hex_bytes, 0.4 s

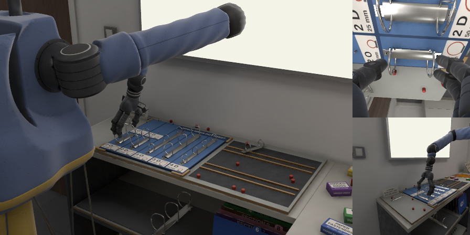R -236 739 1763, -24 95 19, -57 2 -82, 90, tips 0 -57 177, 15 55 178, -15 56 178. Base. Camera 1599, 0 36 93, 100 1 0

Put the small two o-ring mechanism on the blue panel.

7ED7FD7AB8008008005E4800800800800800800800800800800800800
